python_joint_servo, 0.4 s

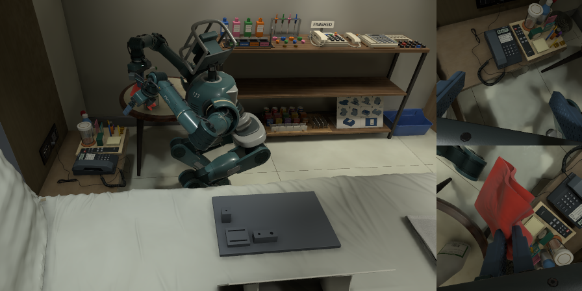R joints 129 44 -92 108 124 -103 115, 360 -167 813, 1 1 -100, 73 68 1, 9. L joints 125 58 -84 119 109 -73 23, 410 135 852, 46 -46 -76, -71 -71 0, 110. Torso joints 15. Base. Camera 448 1407 1547, -26 -77 -59, -96 29 4
right.servo_j([2.248, 0.765, -1.612, 1.888, 2.172, -1.804, 2.012])
right.gripper.move(0.009)
left.servo_j([2.173, 1.013, -1.462, 2.074, 1.911, -1.281, 0.401])
left.gripper.move(0.110)
torso.move(0.015)
base.move(0.000, 0.000, 0.000)

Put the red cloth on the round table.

right.servo_j([2.248, 0.764, -1.613, 1.887, 2.173, -1.805, 2.013])
right.gripper.move(0.008)
left.servo_j([2.173, 1.014, -1.461, 2.075, 1.911, -1.280, 0.401])
base.move(-0.012, 0.001, -0.095)
